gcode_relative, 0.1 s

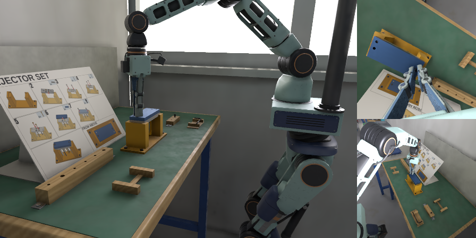R 525 341 136, 0 1 -100, -72 69 1, 8. Base. Camera 98 1122 346, 33 -91 -26, -94 -34 2

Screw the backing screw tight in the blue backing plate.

G91 G1 X0.3 Y-0.7 Z-0.2 A0.2 B-0.3 C-10.4 S0.0
